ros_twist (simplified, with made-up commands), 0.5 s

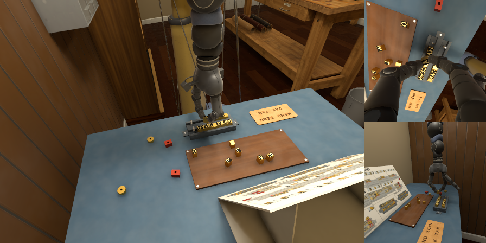R 204 -705 95, 0 1 -100, -75 66 0, 64, tips 0 -17 176, 15 15 178, -15 125 156. Base. Camera 353 -1179 528, -34 65 -68, 92 38 -10

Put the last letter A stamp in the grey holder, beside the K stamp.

twist: {linear: {x: -0.041, y: 0.064, z: -0.031}, angular: {x: 0.00, y: 0.01, z: -1.28}}
gripper: {position: 0.049}
thumb: {thumb_x: 0.000, thumb_y: 0.000, thumb_z: 0.000}
index: {index_x: 0.000, index_y: 0.000, index_z: 0.000}
middle: {middle_x: 0.000, middle_y: 0.000, middle_z: 0.000}
cmd_vel: {linear: {x: 0.000, y: 0.000}, angular: {z: 0.000}}
